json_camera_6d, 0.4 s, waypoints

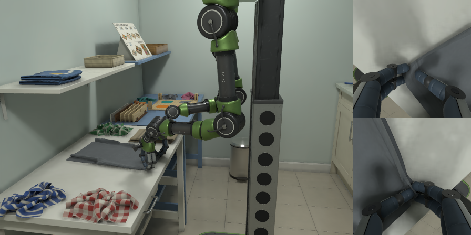R -97 193 1636, -6 95 29, 86 -10 51, 0, tips 0 -6 139, 12 8 142, -12 8 142. L -144 236 1486, -6 95 29, -60 -27 75, 11, tips 0 14 142, 12 -14 144, -12 -15 144. Base. Camera 1451, -3 -96 -28
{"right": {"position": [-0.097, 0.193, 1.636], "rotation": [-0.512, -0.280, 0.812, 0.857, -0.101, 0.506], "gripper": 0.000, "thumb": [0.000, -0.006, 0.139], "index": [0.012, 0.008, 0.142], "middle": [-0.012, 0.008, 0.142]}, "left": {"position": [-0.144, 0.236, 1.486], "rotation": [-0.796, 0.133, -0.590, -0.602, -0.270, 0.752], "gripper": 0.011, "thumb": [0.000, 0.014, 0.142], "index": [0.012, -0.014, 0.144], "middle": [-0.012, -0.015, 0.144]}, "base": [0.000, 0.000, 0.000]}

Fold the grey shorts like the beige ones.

{"right": {"position": [-0.101, 0.196, 1.635], "rotation": [-0.513, -0.280, 0.812, 0.857, -0.102, 0.506], "gripper": 0.000, "thumb": [0.000, -0.001, 0.138], "index": [0.012, 0.002, 0.141], "middle": [-0.012, 0.003, 0.142]}, "left": {"position": [-0.147, 0.238, 1.490], "rotation": [-0.797, 0.132, -0.590, -0.602, -0.267, 0.753], "gripper": 0.000, "thumb": [0.000, -0.005, 0.134], "index": [0.012, 0.002, 0.139], "middle": [-0.012, 0.001, 0.139]}, "base": [0.000, 0.000, 0.000]}
